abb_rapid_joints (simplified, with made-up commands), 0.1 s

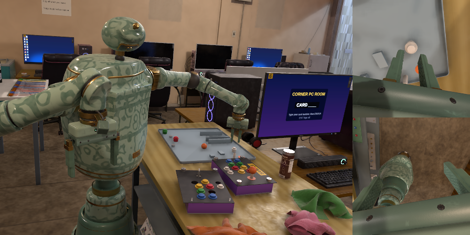R joints -41 77 70 131 158 -147 114, 274 -435 1111, 0 1 -100, -40 -92 -1, 110. L joints 84 74 -97 75 116 -85 -54, 445 558 916, 0 0 -100, 98 17 0, 26. Torso joints 361. Base. Camera 742 -1028 1463, -37 89 -27, 91 40 7
T_ROB_R: MoveAbsJ [-40.9,77.2,69.9,131.1,157.7,-146.5,114.2], v10, fine, tool0;
T_ROB_R: g_MoveTo 110.0;
T_ROB_L: MoveAbsJ [84.3,73.5,-97.0,74.6,116.2,-85.1,-54.3], v10, fine, tool0;
T_ROB_L: g_MoveTo 26.3;
Set_torso [360.9];
Set_base [0.0,0.0,0.0];

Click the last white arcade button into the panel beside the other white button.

T_ROB_L: MoveAbsJ [83.4,73.1,-97.0,73.9,115.9,-83.9,-55.0], v40, fine, tool0;
Set_base [-0.1,0.0,0.0];
